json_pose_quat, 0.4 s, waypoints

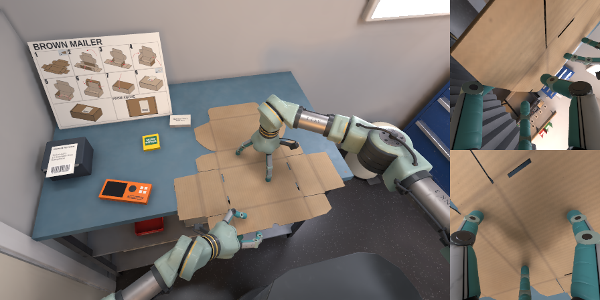R 607 -3 816, 2 0 -100, -51 86 -1, 142, tips 0 -82 147, 72 41 146, -71 41 147. L 374 113 810, 31 -75 -58, 91 6 41, 60, tips 0 38 146, 33 -18 146, -33 -19 146. Base. Camera 157 260 1544, 57 -16 -81, -22 -97 4
{"right": {"position": [0.607, -0.003, 0.816], "rotation": [0.009, -0.264, 0.964, -0.005], "gripper": 0.142, "thumb": [0.000, -0.082, 0.147], "index": [0.072, 0.041, 0.146], "middle": [-0.071, 0.041, 0.147]}, "left": {"position": [0.374, 0.113, 0.810], "rotation": [0.431, 0.670, 0.586, -0.148], "gripper": 0.060, "thumb": [0.000, 0.038, 0.146], "index": [0.033, -0.018, 0.146], "middle": [-0.033, -0.019, 0.146]}, "base": [0.000, 0.000, 0.000]}

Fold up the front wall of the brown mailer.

{"right": {"position": [0.607, -0.004, 0.811], "rotation": [0.020, -0.264, 0.964, -0.009], "index": [0.067, 0.039, 0.148]}, "left": {"position": [0.404, 0.077, 0.870], "rotation": [0.398, 0.658, 0.628, -0.118], "index": [0.033, -0.019, 0.146]}}
